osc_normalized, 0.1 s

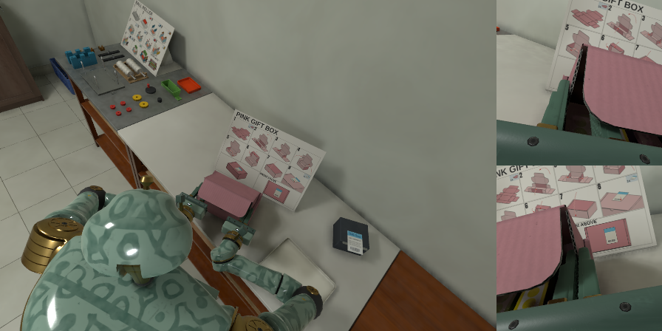R 528 -98 110, 100 -3 -4, -3 -100 -1, 2. L 533 96 116, 100 -4 -2, -4 -100 3, 25. Base. Camera 9 -158 981, 63 13 -76, 39 -90 17

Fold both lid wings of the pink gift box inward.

[0.000, 0.000, 0.000, 0.000, 0.000, 0.000, 1.00, -0.026, 0.002, 0.005, 0.000, 0.000, 0.000, 0.56, 0.000, 0.000, 0.000]
